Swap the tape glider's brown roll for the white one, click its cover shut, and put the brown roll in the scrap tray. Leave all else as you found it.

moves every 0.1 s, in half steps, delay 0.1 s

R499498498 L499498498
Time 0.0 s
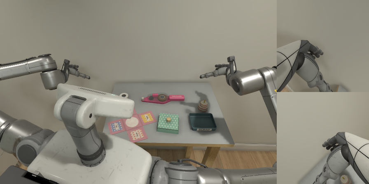C541 R579622422442546567579510561104t509490633i525612635m507613635r489613631e618650311 L418634449558555560572500430104t509510633i525388635m506387635r489387631e327600371

Li499500500m500502500
Li497500500m499521498r499511501
Li494500500m499547484r499545493
Li493500500m500559458r500563468
Lm501542454r501554443
Li497500500m501518466r502525449
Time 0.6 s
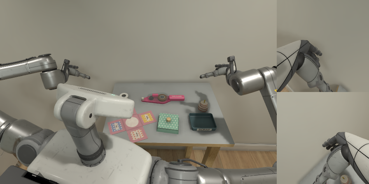C541 R579622422442546567579511561104t509490633i525612635m507613635r489613631e618650311 L418634449558555560572500430078t509510633i518388634m505444607r487443613e327600371

hold
Lm500501493
Lm500500495r500500498
Ri499500500m500498500
Ri497500500m499479498r500489501
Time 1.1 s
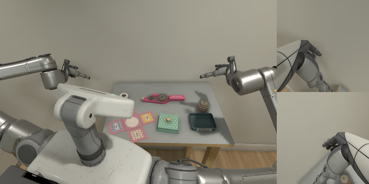C541 R579622422442546567579511561104t509490633i525612635m507613635r489613631e618650311 L418634449558555560572500430074t509510633i516388634m506453581r489456572e327600371

Ri494500500m498453484r499455493
Ri493500499m500441458r499437468
Rm501458454r500446443
Rm502482466r501475449
Rr501494476
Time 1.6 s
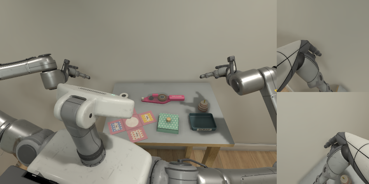C541 R579622422442546567579511561074t509490633i517612634m506549592r488544588e618650311 L418634449558555560572500430074t509510633i516388634m506453580r489456572e327600371

Rm500498493r501499493
Rm500500495r501500497
hold
Rr500501498
hold
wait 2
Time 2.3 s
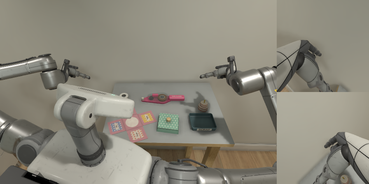C541 R579622422442546567579511561074t509490633i517612634m507547580r489544571e618650311 L418634449558555560572500430074t509510633i516388634m506453580r489456572e327600371

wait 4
Le498502507
hold
Le499508509
hold
Le495524515
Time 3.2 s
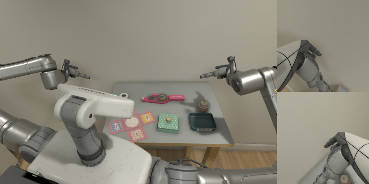C541 R579622422442546567579511561074t509490633i517612634m507547580r489544571e618650311 L418634449558555560572500430074t509510633i516388634m506453580r489456572e327601372

Le492548523
Le491570531
Le493586537
Le499596541
Le509600546
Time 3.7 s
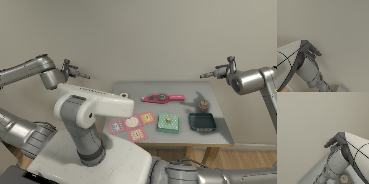C541 R579622422442546567579511561074t509490633i517612634m507547580r489544571e618650311 L418634449558556560572500430074t509510633i516388634m506453580r489456572e325616378

Re499498503 Le515600545
R497500499t501504501i500492502 L506500498t501496501i500506501e521576543
R490506506499496496500t501508501i499489502 L523504498501504502500t501492501i500510501e518526536
R482512515498494494500t501510500i499487501 L546504497500510504500t502490501i500512501e525494544
R475518525497490493500t502511500i500489500 L569508497497516508500t502489500i500511500e546502568
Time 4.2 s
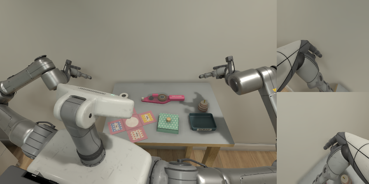C541 R577623424442548566578510562063t510496634i516603636m507547580r489544571e618650312 L421635449559556558570501429064t510504634i516396635m506453580r489456572e329636389

R467526532494488490500t501509500i500497500 L589512498495522510500t502491500i500510500
R459532539493484488500t501504500i500497500 L600514498497524510500t502491500i500510500
R456538541492484486500t500501500i500499500 L604516496497524510500t502491500i500510500
R454540541494482485500t500513500i501485500m500500498r500500498 L604518496495524510500t502490500i500511500
R454540541494482485500t500501500i500499500m500499500r501500500 L604518496495526510500t502491500i500511500
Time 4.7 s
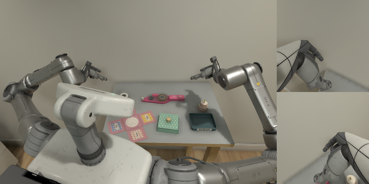C541 R567632433440558555570506571050t511505634i516595636m507547580r489544571e616651323 L447639448563564544554504416041t512489634i516412635m506453580r489456572e347639411

R456542541492484486500t500500499r500500501 L604520496495526510500t502491500i500511500e592528561
R455542539492484486500t499495500m500500501r500500501 L602520497497524508500t502492500i500505500
R458544540492482484500 L602524497497524508500t501493500i500504500
R457546538494482483500 L602524497495524510500t500502500i500503500
R459548537494484485500 L601526495495524510500t501487497i502519495m500500498r500500498
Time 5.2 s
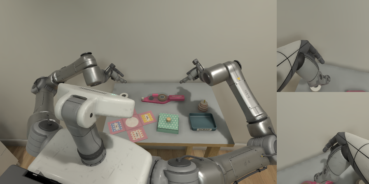C541 R555645444441570540558502582048t511507634i516594636m507547580r489544571e611653337 L475646447564572527534505406023t514477634i517423636m506453580r489456572e372644427

R462550536492484486500e471520548 L599530496497524508500t500499500i499501500m501500500r501500500e582524524
R464554533492482486500 L598534499497524508500t500499500i499499500m500500501e576530518
R464556529492484486500 L596538499495524508500t500502501i499491502r500500501
R471556524495486487500 L594546498495524508500
R479552519495486487500 L585550499497524508500
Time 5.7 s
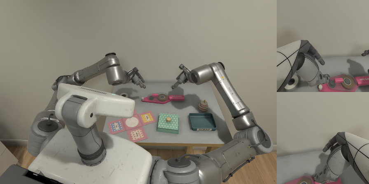C541 R546661453446580525544502590048t511507634i516594636m507547580r489544571e604657349 L502656446561579510511503401019t514475634i517427635m507453580r489456572e394648434

R487544511496488489500 L566554500496522506500
R491532505497492493500 L546552502498516505500
R494520500499496496500 L522542500499510503500
R497510499499496498500 L504526500498506501500
R497504499499498498500 L498510501
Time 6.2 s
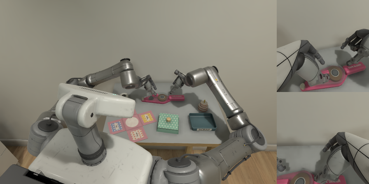C541 R544671456450584518537502593048t511507634i516594636m507547580r489544571e601659352 L516669445556583499496501400018t515473634i517426635m506453580r489456572e405653434

hold
hold
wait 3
R499496496 L497496497e501508497
R497494497
hold
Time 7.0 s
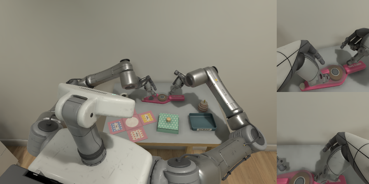C541 R544671455450585518536502593048t511507634i516594636m507547580r489544571e601659352 L516669446556583498495501400018t515473634i517426635m506453580r489456572e404655434

hold
R500510500 L498510501
R498518501 L498520501t500496500i499503500
R498518501 L497520499i500504500
R499514498 L499516498t501496500i500504500
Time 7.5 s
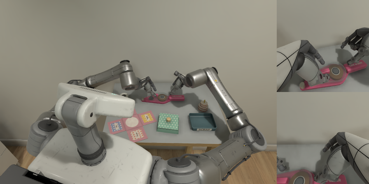C541 R543673456450585518536502593048t511507634i516594636m507547580r489544571e601660352 L516672446556583498495501400017t515473634i517426635m506453580r489456572e404656433

R499510498 L499510498t501496500i500505500
R497506499 L499506498i500504500
R497504499 L497502499t500497500i500505500
Lt500497500i500505500
Lt500497500i500505500
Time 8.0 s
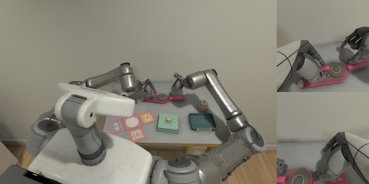C541 R544675456450585518536502593048t511507634i516594636m507547580r489544571e601661352 L516675446556583498495501400008t516467634i517433635m506453580r489456572e403658433

Lt500497500i500505500
R497508499 Lt500497501i500501500
R497514499t500501499 Lt500497501
R498520501 L499500498t501496500
R498526501 Lt501486495i503517494m500500498r500500498
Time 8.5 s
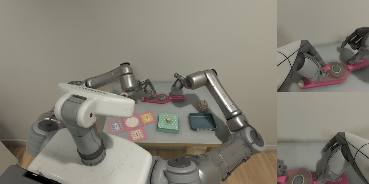C541 R543675456449585517536503593048t511507634i516594636m507547580r489544571e601661352 L516674446556583498495501400003t516463635i517436636m506453581r489456572e403658433

R498528501 Lt503473487i506532485m500500496r500500497
R498532501 Lt505462479i509542475r500500497
R499534503t500501501 L500494500t505463480i509541476m500500497r500500497
L500490500t504463481m500500497r500500497
R498534501 L500486500t504464481m500500497r500500497
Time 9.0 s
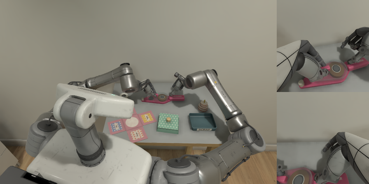C541 R543676456448584516536505593048t511507633i516594636m507547580r489544571e601661352 L516675446556583498495501400000t517460633i517438636m507452577r489456568e403658433

L500480500t504464481m500500497r500500497
L498484501t504464481m500500497r500499497
Rt500502502 L499486503t504464481m500500497r500499497
L501484502t504464481m500500497r500499497
L500482500t504464481m500500497
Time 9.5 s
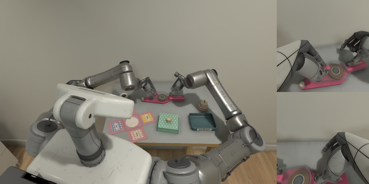C541 R543676456448584515536505593048t511506633i516594636m507547580r489544571e600661353 L516671446556583498495501400000t517460633i517438636m507452572r489456563e404656433

L500482500t504464481m500500497r500499498
R497534499 L501480502t504464481m500499497
R497522499 L501478502t504464481r500498499
R497512499e498516494 L497480503t504464481
R497500499t500501500 L485488510t504464481
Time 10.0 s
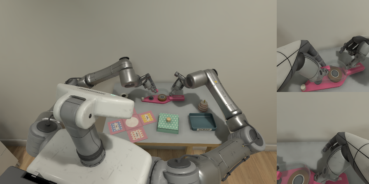C541 R544676456448584515536506593047t511507634i516594636m507547580r489544571e601661353 L516666446556583498495501400000t517460633i517438636m507451568r489454560e405652434

R496492495 L470494522t504464481
R491482493 L452500536t504464481e450508492
R485474489504498499500 L438504545t504464481e435512487
R469478480502494499500t500499500 L428510553t504464481e429510482
R452488469502492499500 L427516556t504464481e426510479
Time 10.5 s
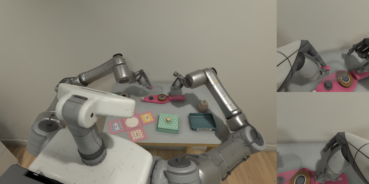C541 R542673455450585517536503593046t512508635i516594636m507547580r489544571e601660352 L507665453556583498495501400000t517460633i517438636m507451568r489453560e394652433

R443498462500492500500 L434528551t504464481e436516478
R443504462500492500500t500499499 L446534542t504464481
R457510472500494500500 L466534524t504464481
R476514483500496500500 L487532509t504464481
R490510491 L496526501t504464481
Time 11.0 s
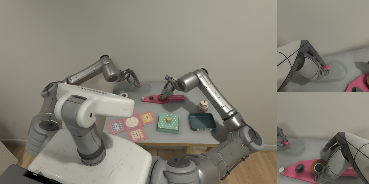C541 R529673447449585514530502595047t511507634i516594636m507547580r489544571e600662353 L491673466556583498495501400000t517460633i517438636m507451568r489453560e379656428

L499518498t504464481
L499508498t504464481
Lt504464481
Lt504464481
R500498500 Lt504464481i509541476
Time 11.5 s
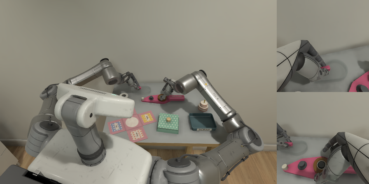C541 R528674446449585514529502596048t511507634i516594636m507547580r489544571e600663353 L491677466556583498495501400000t517460633i517438635m507451568r489453560e378658427

Lt504464481
Lt504464481
Lt504464481
R502500499 Lt504464481
Lt504464481
Lt504464481
Lt504464481
Lt504464481
R499504498t501504501i500497500 Lt501481493i504523491
R497512499t501505501i500496500 L500498500t500499500i500501500
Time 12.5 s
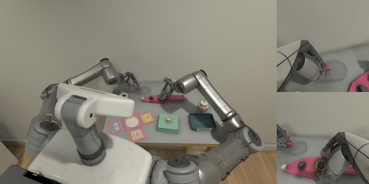C541 R528674446449585514529502596048t511507634i516594636m507547580r489544571e600663353 L491677466556583498495501400000t517460633i517438636m507451568r489453560e378658427

R497516499t501505500i500496500 Lt500501500i499499500
R499516496t500502500i500496500 L501496497
R499514496t500502500i500496500 Lt500500499i499499499
R499510498t500502500i500495500 L499492498
R499506498i500495500 L499484498t499504499i499495499m500500501
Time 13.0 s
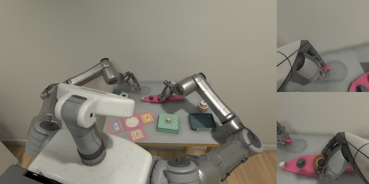C541 R528678446449585514529502596039t512512634i516588636m507547580r489544571e600665352 L491676466556583498495501400004t516463634i517435636m507451568r489453560e378658427

Rt500502500i500495500 L499474498t498509500i499491500m500499504r500502505
Rt500502500i500495500 L493470494t498512501i499489500m500502507
R499498498t500502500i500495500 L483474489498502501500t498511501i500490500m500502508r500501506
Ri500494500 L463484478498504501500t498510500i500490500m500502506r500501506
Rt500499500i500498500 L439496464498506501500t498510500i500490500m500500502r500501505
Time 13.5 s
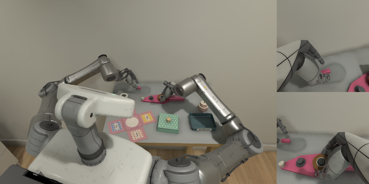C541 R528679446449585514529502596033t513515634i516581636m507547580r489544571e600665351 L489670465556583497494500400021t514475634i516423635m507453576r489455566e377654427

Rt500504499i500495499m500500499r500500499 L423508455498508501500t498511500i500489500m500500504r500501504
Rt501509499i501492498m500500497r500500497 L420516454497508503500t498511500i500489500m500500503r500501502e420502454
Rt501512499i501489498m500500496 L436522462497508503500t498510500i500491500
Rt500511499r500500497 L461526477496506501500i500494500
R500496500t501513499i501488498m500500497r500500497 L480520488
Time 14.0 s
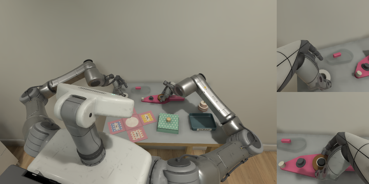C541 R528679446449585514529502596032t513515634i517579635m507547577r489544569e600665351 L471674454554584492488499401045t512491634i516407635m507453580r489457571e358653417

R500486500t501513499m500500497r500500497
R501478497t501513499m500500497r500500497
R500474496t501512499m500500497r500501497
R502468495501502502500t501512499m500500497r500501497
R507460491501506502500t501512498m500500497r500501497e501490504
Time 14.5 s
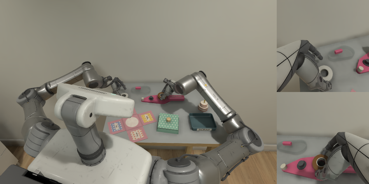C541 R528675446449585514529502596031t513516634i516579635m507547572r489544564e600663352 L469676454554583491487498401048t511493634i516405635m507453580r489457571e355654415

R520458475500512500500t501512498m500500497r500501497
R540460454499520498500t501512498m500501497
R557466437500526500500t500512499r500501499
R566476427500528500500t500512499r500501499
R569486424498528501500t500512499
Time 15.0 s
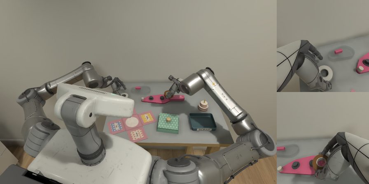C541 R538665436452584523545501589032t513515634i516579635m507548568r489546561e606657346 L469676454554583491487498401048t511493634i516405635m507453580r489457571e355654415

R570494421498528501500t501512499
R570500421498528501500t500512499e532484410
R570504421497530499500t500512499e527484410
R571510423499530498500t500512499
R569516424499528498500t500513499
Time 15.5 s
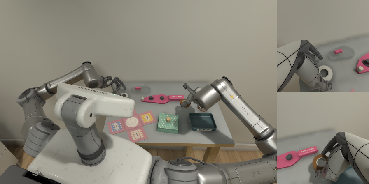C541 R557664416459584535567502574032t513515634i516579635m507548568r489546560e616652322 L469676454554583491487498401048t511493634i516405635m507453580r489457571e355654415

R564520428498528501500t500513499
R556524435498526501500t500512498
R543526451499520498500t500512498
R525526471499514498500t500512498
R512518487t500512499
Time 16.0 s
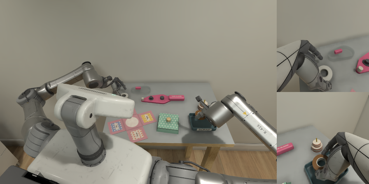C541 R572671400468584543582502557032t513515634i516579635m507548568r489546560e619644296 L469676454554583491487498401048t511493634i516405635m507453580r489457571e355654415

R504508494t500512499
Rt500512499
Rt500512499
R497498499498502501500t500512499
Rt500513499
